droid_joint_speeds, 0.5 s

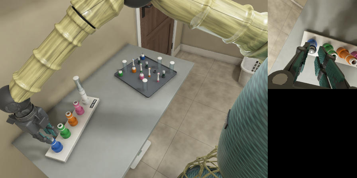R joints 118 -15 40 70 -35 -57 43, 789 256 134, 0 0 -100, 19 -98 0, 24. Torso joints 664. Base. Camera 290 367 724, 37 -59 -72, -88 -46 -7

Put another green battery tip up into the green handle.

[0.22, 0.30, -0.02, 0.44, -0.06, 0.11, -0.02, 0.79, -0.001, 0.000, 0.000, 0.000]
